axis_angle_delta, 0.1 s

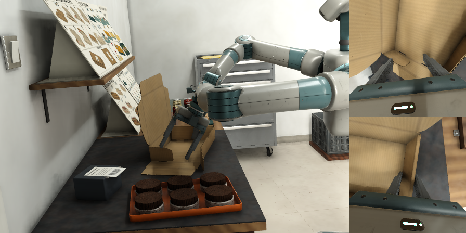R 667 -136 25, 34 -1 -94, -4 -100 0, 38. L 698 140 45, 50 19 -85, -79 -31 -53, 102. Base. Camera 333 1547 519, 24 -94 -23, -97 -23 -8

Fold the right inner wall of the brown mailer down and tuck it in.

right position: 0.1 -0.9 -0.3; rotation: -0.40 -0.70 0.58 0.1; gripper: 2.4
left position: 0.1 0.0 -1.7; rotation: -0.15 0.96 -0.24 2.0; gripper: 10.4
base: 0.0 0.0 0.0
